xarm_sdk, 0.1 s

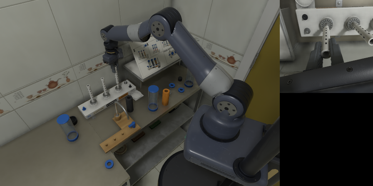R 668 -117 979, 0 -1 -100, 15 99 -1, 16. Base. Camera 141 544 1614, 35 -62 -71, -89 -46 -3
arm.set_servo_cartesian([668.1, -116.6, 979.2, -179.5, 0.3, 171.6])
arm.set_gripper_position(126)
base.move(0.0, 0.0, 0.0)

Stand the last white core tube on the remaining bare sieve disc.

arm.set_servo_cartesian([668.0, -116.4, 976.9, -179.5, 0.4, 171.6])
arm.set_gripper_position(51)
base.move(0.1, 0.0, 0.0)
